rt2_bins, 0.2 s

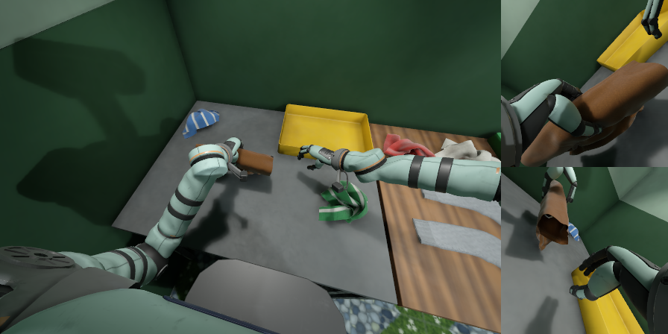R 527 -58 882, 21 31 -93, 53 76 37, 31, tips 13 18 104, 18 62 105, 4 61 105. L 476 165 916, 29 -1 -96, -96 0 -29, 33, tips 13 -8 105, 19 -54 106, 3 -54 106. Base. Head 14 49. Camera 121 19 1382, 56 16 -81, 25 -97 -3

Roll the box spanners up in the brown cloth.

0 128 128 128 128 128 128 156 128 128 128 128 128 128 128 128 128 125 128 137 129 125 128 195 128 128 128 128 128 128 128 128 128 128 128 128 128 128
